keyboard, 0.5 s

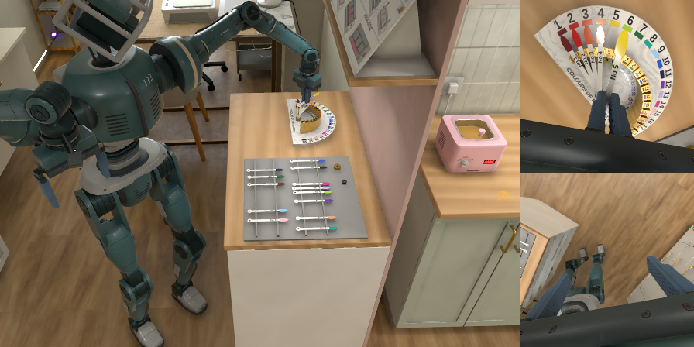R -381 685 707, 0 100 0, -68 0 -73, 110. L 177 1085 1618, 0 100 -1, 72 -1 -69, 7. Base. Camera 1191, -1 68 73, 100 1 0

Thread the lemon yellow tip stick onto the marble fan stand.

L> d1 f2 w8 q1 x7
